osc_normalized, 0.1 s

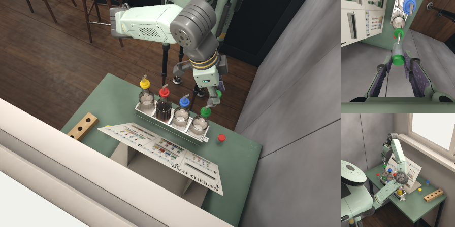R 587 331 361, -18 38 -91, -90 -43 0, 30. Base. Camera 932 362 847, -40 -20 -90, -54 84 5

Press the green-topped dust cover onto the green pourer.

[0.000, 0.000, -0.019, 0.000, 0.000, 0.000, 1.00, 0.000, 0.000, 0.000]
